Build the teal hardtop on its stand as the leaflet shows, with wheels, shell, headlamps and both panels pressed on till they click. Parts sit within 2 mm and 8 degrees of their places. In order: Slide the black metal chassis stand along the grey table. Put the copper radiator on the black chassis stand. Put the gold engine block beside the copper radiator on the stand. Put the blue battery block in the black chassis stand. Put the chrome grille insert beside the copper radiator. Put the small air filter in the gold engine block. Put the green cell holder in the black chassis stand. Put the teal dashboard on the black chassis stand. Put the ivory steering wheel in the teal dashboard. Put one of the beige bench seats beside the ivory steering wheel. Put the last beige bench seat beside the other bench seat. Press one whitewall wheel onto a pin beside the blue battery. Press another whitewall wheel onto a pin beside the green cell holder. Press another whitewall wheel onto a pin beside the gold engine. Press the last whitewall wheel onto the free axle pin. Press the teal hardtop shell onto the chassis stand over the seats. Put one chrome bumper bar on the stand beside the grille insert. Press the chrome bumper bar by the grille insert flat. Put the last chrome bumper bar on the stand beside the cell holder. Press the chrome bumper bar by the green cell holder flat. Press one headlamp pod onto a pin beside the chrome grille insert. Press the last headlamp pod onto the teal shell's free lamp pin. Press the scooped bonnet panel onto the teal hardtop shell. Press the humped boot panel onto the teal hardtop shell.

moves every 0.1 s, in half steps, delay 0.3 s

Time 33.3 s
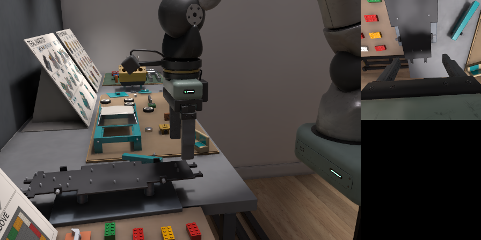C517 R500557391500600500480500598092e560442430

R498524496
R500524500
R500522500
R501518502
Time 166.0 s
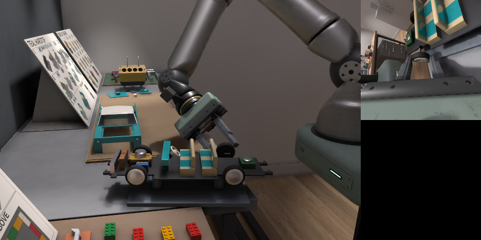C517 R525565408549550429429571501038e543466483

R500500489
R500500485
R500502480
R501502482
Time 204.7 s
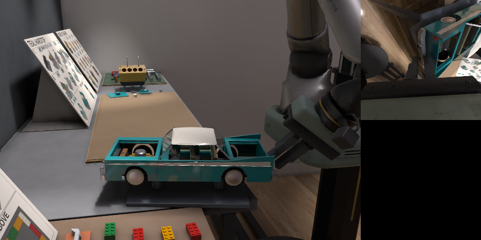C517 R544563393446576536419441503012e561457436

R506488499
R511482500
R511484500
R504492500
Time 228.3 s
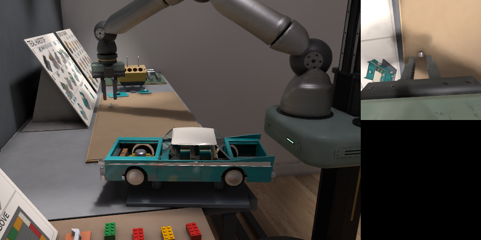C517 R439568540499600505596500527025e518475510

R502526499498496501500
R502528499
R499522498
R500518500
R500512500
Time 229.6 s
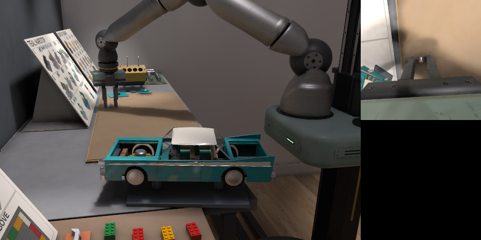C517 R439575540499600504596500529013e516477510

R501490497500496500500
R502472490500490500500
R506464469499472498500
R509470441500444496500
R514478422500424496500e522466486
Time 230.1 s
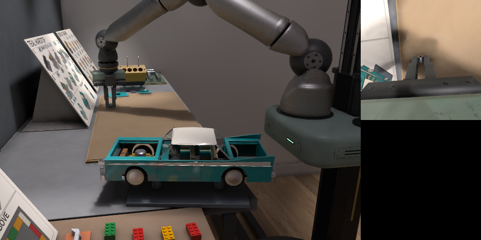C517 R439574539498600504595500531013e517476510

R516482412501416497500e522466486
R515486410501414497500
R514488408500416496500
R515490410500416496500
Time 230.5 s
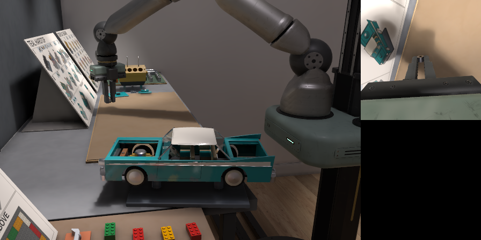C517 R441568525499600504571498570013e522468507

R515490410498414496500
R515490406498414496500
R516490408498416496500
R514490408499416498500
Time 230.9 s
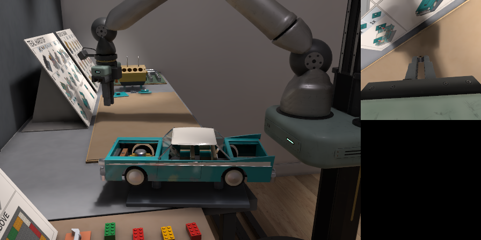C517 R444565505499600503513497599013e525464502

R515492410499414498500
R514490408501414497500
R514490408501414497500
R514490408499414498500
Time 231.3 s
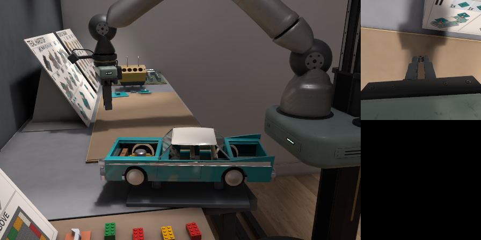C517 R448563482499600502442498582013e527461499

R517490410498414496500
R516490408499416498500e488512488
R514490408499416498500
R515490410497414499500
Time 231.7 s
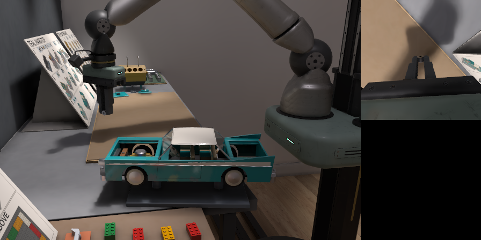C517 R451560464499600502407499536013e526462495

R514492408499414498500
R514490408499414498500
R514490408499414498500
R517490410498416501500
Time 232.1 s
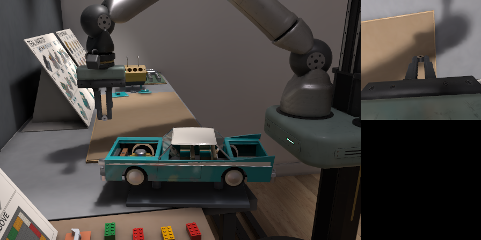C517 R454558444500600501404500471013e522466490

R517494410498416501500
R516496412498418501500
R517500418500422500500
R518506435500438500500
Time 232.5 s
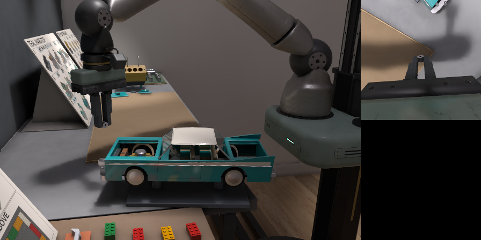C517 R458556423500600500442500418013e519471483

R514516457499460498500
R510518478497480499500
hold
hold
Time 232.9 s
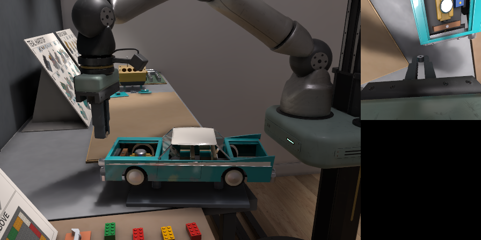C517 R461557407500600500491500400013e516477475

R500500500500500500500
hold
R504502500
R511502500502500499500
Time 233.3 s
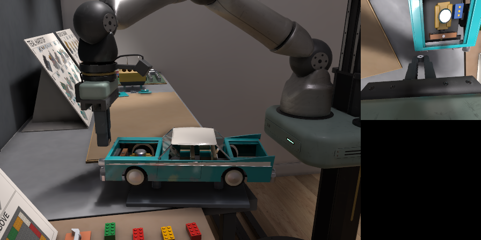C517 R462559406500600499497499400013e516477475

R511500500
hold
hold
hold
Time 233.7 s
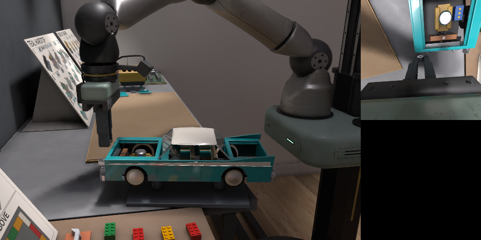C517 R464559405500600500497500400013e516477475

hold
R502500499
R504500498
R504500500
R504500500
R506500499
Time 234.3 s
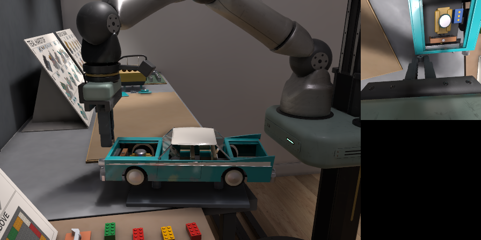C517 R464559405501600500497500400013e516476475

R506500499
R506500499
R504500500
R506500499
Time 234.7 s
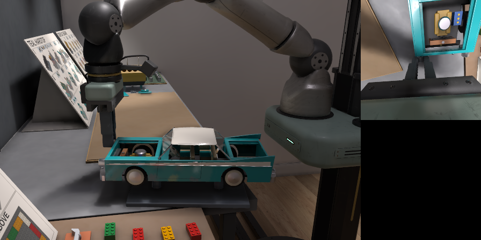C517 R465559405501600500497500400013e517476476

R507500501
hold
R509500500
R508500499500500500500
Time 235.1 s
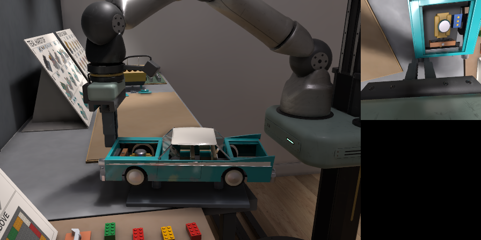C517 R466559405500600500497500400013e517475476

hold
R506500499500500500500
hold
R500500500500500500500
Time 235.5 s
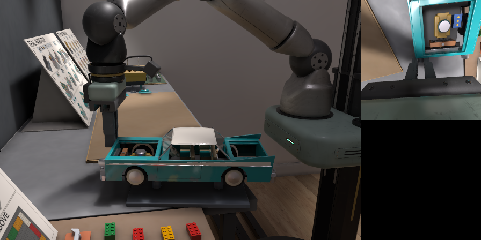C517 R466559405499600500496500400013e517475476

hold
hold
hold
hold
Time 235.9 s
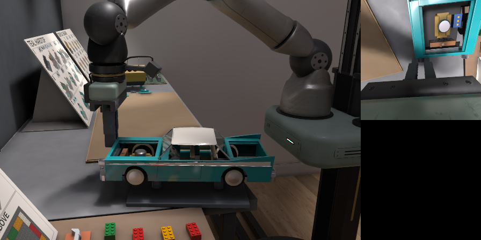C517 R466559405499600500496500400013e517475476

R502500499500500500510
R502500499500500500506
hold
hold
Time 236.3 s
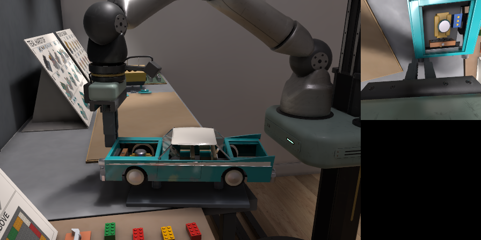C517 R466559405499600500496500400013e517475476

R500500500
R496488500
R487470499
R479460518500502500500
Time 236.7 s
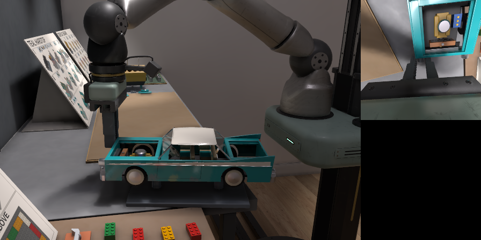C517 R466559405499600500496500400019e517474476

R475462544503508501500
R475474577503514503500
R477492606505518502500
R480504623505522502500
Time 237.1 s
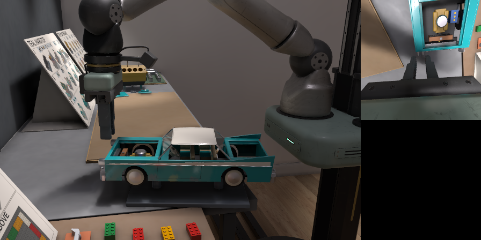C517 R463552408499600500495500400019e519472478

R480508624506522504500
R481508626506522504500
R481510626506522504500e518482562
R483510625506522504500
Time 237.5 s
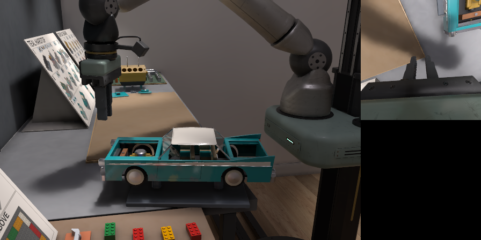C517 R458551432497600504480503402019e523465491

R483508625506522504500
R480510624504522505500
R480510624504522505500
R480510624506522504500
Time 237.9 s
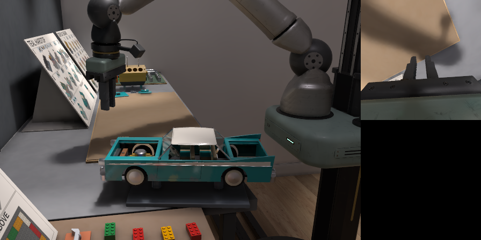C517 R454553460495599509464507407019e527462504

R480510624506522504500
R481510626505522507500
R483510625505522507500
R482510624505520507500e506512543
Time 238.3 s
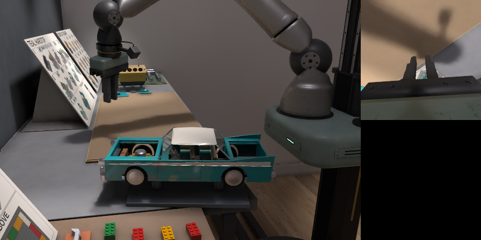C517 R449556491493599514446509416019e530461513

R480510624505520507500
R481510626505522507500
R480510624505522507500
R481510626506522508500
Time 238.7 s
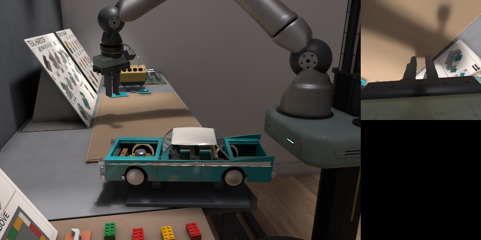C517 R446558515491598518435508425019e532463522

R481508626504522509500
R482510624504520509500
R480512624504520509500
R481510622504520509500
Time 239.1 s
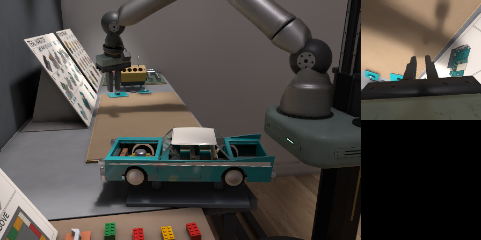C517 R442560544490597524422507438019e531469530

R483512621504520509500e487552541
R484514603503518507500e487554536
R487514584504514505500
R490516561504510505500
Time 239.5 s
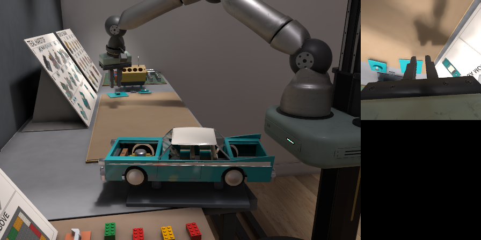C517 R438562571488595528413503451019e529479539

R493518543502508505500
R496514526
hold
hold
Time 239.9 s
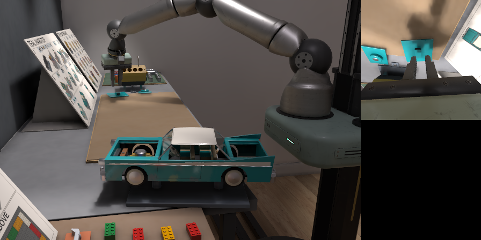C517 R436566588487594531408501460019e526488543

hold
hold
R500500500500500500512
hold
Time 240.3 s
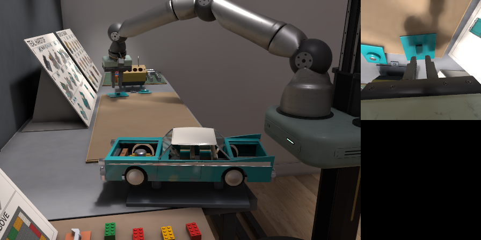C517 R435567590486594531408500461019e526489544

hold
hold
R500504500
R502514499500502500500
R504524498
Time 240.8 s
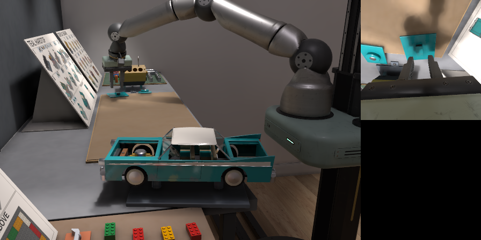C517 R435567590486594531408500461031e526489544

R504526498
R502524499
R500518500
R500512500
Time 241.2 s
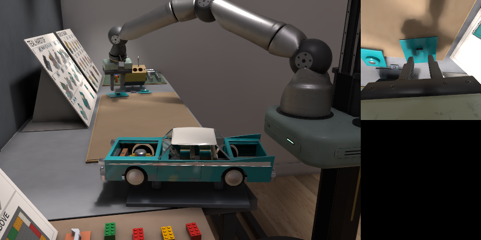C517 R436571590487594531408500462031e526490544

hold
hold
R500500500500500500470
hold
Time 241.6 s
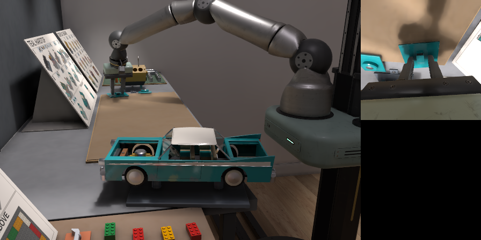C517 R436574590487594531408500462031e525491544

hold
hold
hold
R500488496500502500500
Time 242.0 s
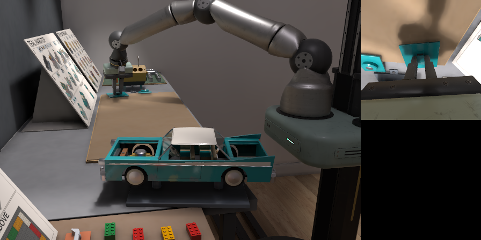C517 R436574590487594531408500462015e525491544

R502470490
R508464468498508501500
R515470439494518501500
R520474411494526501500
R524478391491532500500
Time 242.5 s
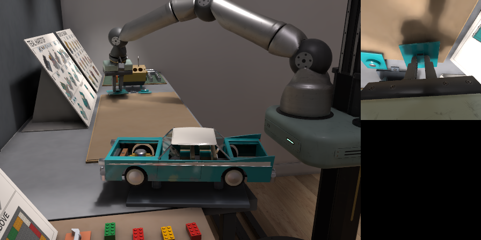C517 R437569587487594531406499465015e527486543

R527480381491534500500
R529484378493536499500e507452451
R530484375493536499500
R529484376493536499500
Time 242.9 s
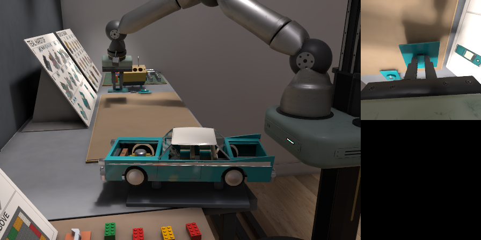C517 R442564564493596528401497487015e528474533

R527484377493536499500
R527484377493536499500
R527482377495536498500
R529482376497536497500
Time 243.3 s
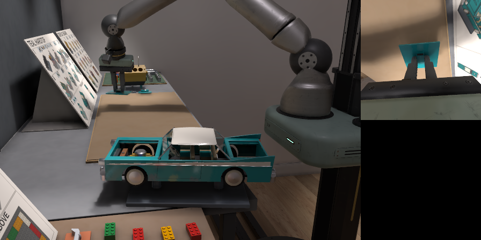C517 R448561537500597524401497515015e529465521

R529484376497536497500
R528484379497536497500
R528484379498536496500e500492454
R527484377498536496500
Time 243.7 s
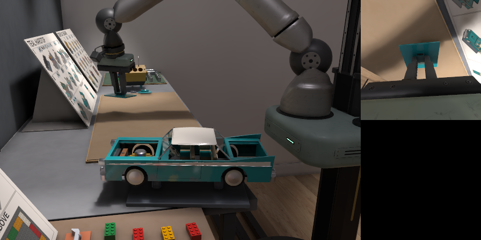C517 R454557509508598520409499541015e530459508

R527484377498536496500
R527484377498536496500
R529484378500536496500
R529484378502536495500
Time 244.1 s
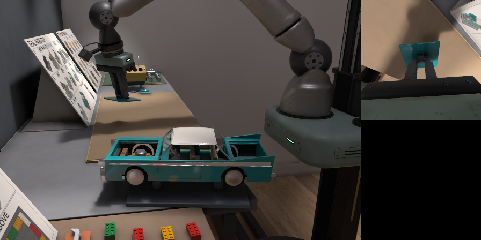C517 R460553482515598516424501565015e530458497

R528484379502536495500
R528484379502536495500
R529484378502536495500
R529484376504536494500
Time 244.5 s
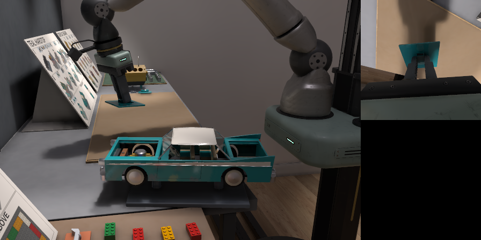C517 R466550455522597512445502583015e529459484

R527484377504534494500
R528486379504534494500
R527490381506534493500e488538442
R527494383506534493500
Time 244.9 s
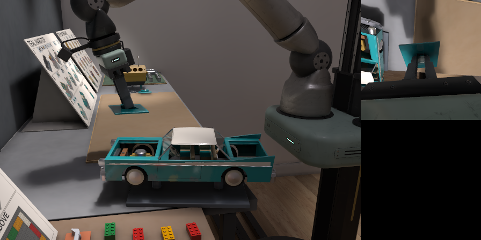C517 R472546427529595508470501595015e527463471

R523504398504530494500
R519514419504524494500
R512524447503516497500
R506530469501510497500
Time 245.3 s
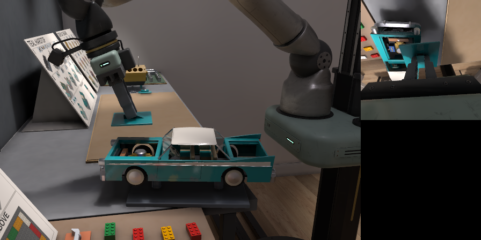C517 R478544402535593504494498600015e525472457

R504522485
R500510496500502500500
hold
hold
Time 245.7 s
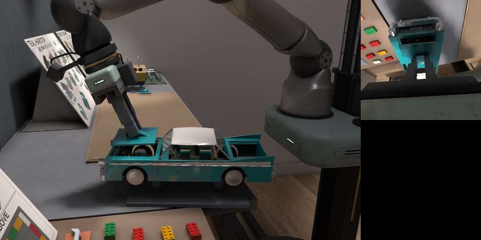C517 R480550394538592502503496600015e524478452

R498502501
R500508500
R500514500
R500516500
R500514500
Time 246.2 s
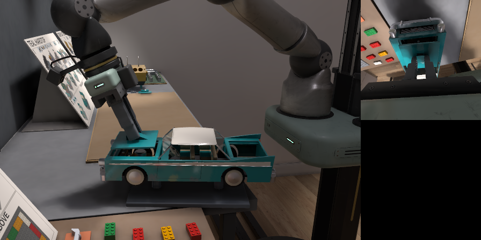C517 R480550394538593502503496600015e524478452

R499508498
R496504495
R497504497497500503500
R498506501494500507500
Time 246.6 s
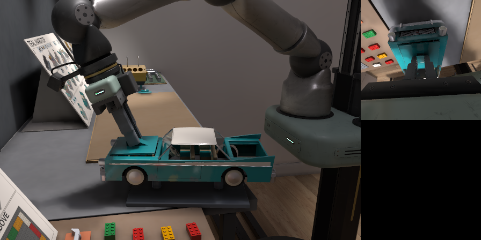C517 R480554393538593502503496600015e523479451

R500508500494500507500
R500512500
R500518500
R500522500500500500500
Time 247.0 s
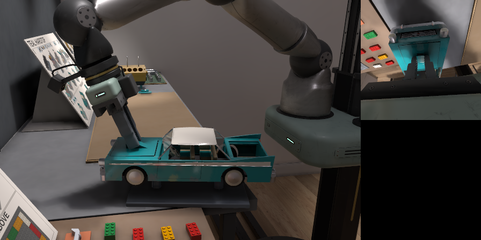C517 R480554393535594499503500600015e524477453

hold
hold
R500512500
R500504500
